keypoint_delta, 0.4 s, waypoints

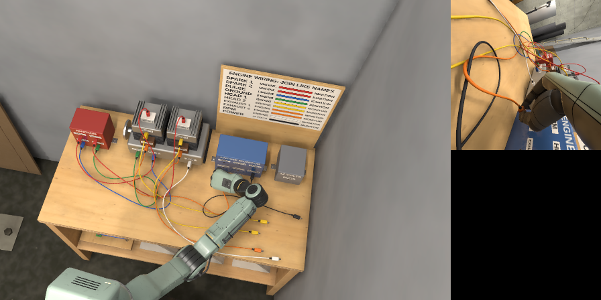R 88 1695 702, 3 79 62, -98 -9 15, 0, tips 18 43 147, 23 69 149, 8 54 76, -14 52 67. Base. Camera 1746, 5 90 44, 100 -6 0

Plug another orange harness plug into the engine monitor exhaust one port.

R500500504503500500503501501t506511496i501489496m500501498r500500499 B500500500
